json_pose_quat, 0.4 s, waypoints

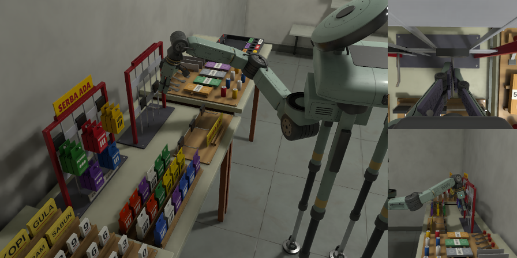R 818 -164 939, 33 -4 -94, -12 -99 0, 3. Base. Camera 369 1159 1729, 18 -79 -59, -97 -23 0
{"arm": {"position": [0.818, -0.164, 0.939], "rotation": [0.011, 0.984, -0.057, 0.167], "gripper": 0.003}, "base": [0.000, 0.000, 0.000]}

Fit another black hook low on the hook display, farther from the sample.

{"arm": {"position": [0.826, -0.165, 0.923], "gripper": 0.000}}
